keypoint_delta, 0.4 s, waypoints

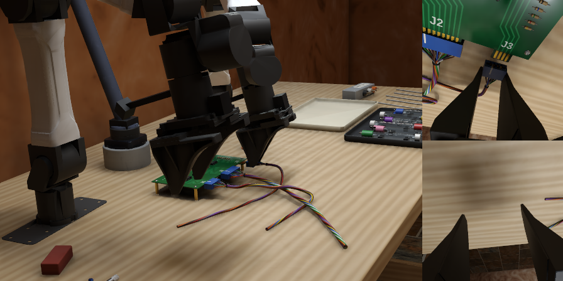R -52 291 853, 18 98 -10, 45 1 89, 64. L 64 364 1170, 22 97 -8, 38 -1 93, 24. Camera 400, -1 27 96, 100 5 0

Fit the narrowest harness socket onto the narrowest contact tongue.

R500500500500500500500500500 L500502500495499490504499508
